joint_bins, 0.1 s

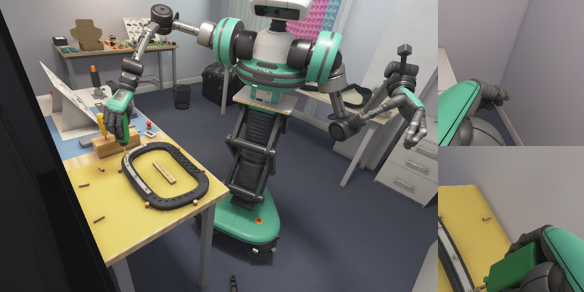R joints -45 112 28 100 83 -31 27, 530 -376 210, 2 -1 -100, 99 12 2, 37, tips 6 29 126, 22 79 127, 4 84 127, -13 84 122, -28 86 109. L joints 3 27 48 140 48 -93 64, 397 407 398, 64 -49 -59, -61 -80 0, 96, tips 15 12 123, 21 -106 124, 4 -106 125, -13 -107 122, -28 -104 102. Torso joints 323. Base. Camera 1053 217 656, -76 -31 -56, -43 90 8

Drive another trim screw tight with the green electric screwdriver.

128 128 128 128 128 128 128 58 128 128 128 128 128 128 128 128 128 128 128 128 128 128 128 128 128 128 128 128 128 128 255 128 128 128 128 128 128 128 128 128 128 128 128 128 128 128 128 128 128 128
